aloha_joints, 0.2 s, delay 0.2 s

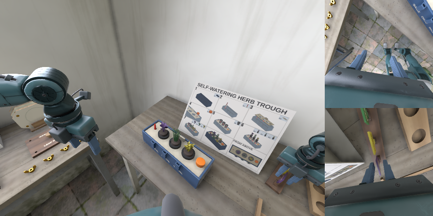R joints 71 84 -94 106 -99 68 74, 362 -443 72, 1 0 -100, -77 -63 -1, 25. L joints 116 67 -110 132 99 -87 49, 333 252 245, 1 2 -100, -24 -97 -2, 67. Torso joints 486. Base. Head 4 38. Camera 115 5 576, 79 5 -62, 6 -100 0
[2.028, 1.171, -1.914, 2.306, 1.735, -1.523, 0.858, 0.61, 1.234, 1.470, -1.636, 1.848, -1.721, 1.192, 1.293, 0.23, 0.486, 0.000, 0.000, 0.000, 0.063, 0.664]

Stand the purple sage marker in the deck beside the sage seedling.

[2.028, 1.171, -1.914, 2.306, 1.735, -1.523, 0.858, 0.61, 1.235, 1.471, -1.635, 1.849, -1.720, 1.193, 1.293, 0.00, 0.486, 0.000, 0.000, 0.000, 0.063, 0.664]
